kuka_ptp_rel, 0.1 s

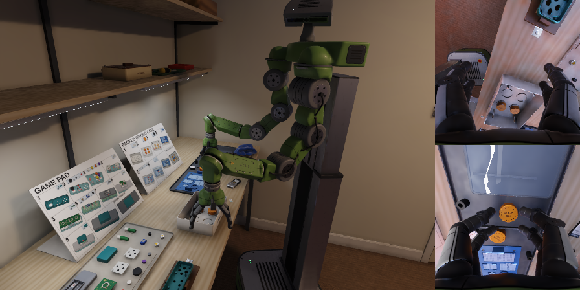R joints 31 -17 46 70 137 123 -57, 400 -388 57, 0 0 -100, -96 28 0, 40, tips 19 -28 147, 18 28 146, -18 28 146, -18 -28 146. L joints 20 -10 41 79 56 -142 -146, 445 330 116, 0 -1 -100, 100 -2 1, 125, tips 18 71 147, 18 -70 147, -18 -70 147, -18 71 147. Torso joints 802. Base. Camera 515 1129 730, -10 -93 -35, -100 9 3

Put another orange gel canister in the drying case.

R: PTP_REL {A1 -0.06, A2 0.49, A3 -1.43, A4 -0.25, A5 1.08, A6 -1.84, A7 1.14}
R: GRIP(41.8)
R: SET_thumb({thumb_x 0.0, thumb_y -2.0, thumb_z 0.0})
R: SET_middle({middle_x 0.0, middle_y 1.9, middle_z 0.1})
L: GRIP(125.4)
